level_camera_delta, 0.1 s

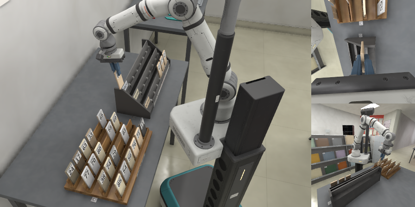R -174 839 1085, 20 98 -5, -95 20 24, 6. Base. Camera 1113, 1 69 72, 100 -1 0

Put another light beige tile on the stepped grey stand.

R533505545500500500494
